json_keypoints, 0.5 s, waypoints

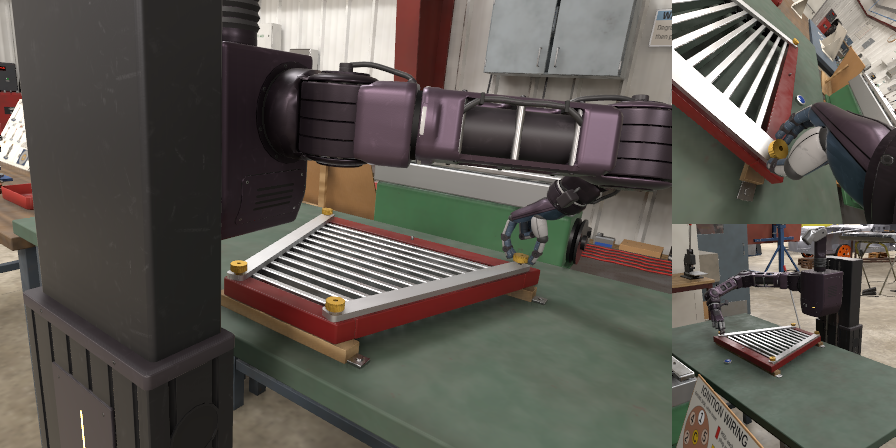R 486 -288 78, 0 0 -100, 26 96 0, 27, tips 13 19 104, 20 57 105, 6 58 105, -9 35 47, -18 35 43. Base. Camera -367 -475 335, 79 56 -27, 59 -80 7
{"arm": {"points": [485.4, -288.4, 197.9, 479.4, -310.7, 77.8, 491.8, -265.8, 77.9], "thumb": [12.5, 18.5, 104.3], "index": [20.1, 57.4, 105.2], "middle": [5.6, 58.0, 104.9], "ring": [-8.6, 34.8, 47.5], "little": [-18.3, 35.2, 43.0]}, "base": [0.0, 0.0, 0.000]}

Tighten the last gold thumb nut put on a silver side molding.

{"arm": {"points": [470.0, -295.6, 197.4, 463.8, -318.8, 77.4, 476.7, -271.9, 77.5], "thumb": [12.6, 17.7, 104.3], "index": [20.2, 59.8, 105.2], "middle": [5.6, 59.4, 104.9], "ring": [-8.6, 33.8, 52.5], "little": [-17.4, 32.7, 48.9]}, "base": [0.2, 0.0, 0.000]}
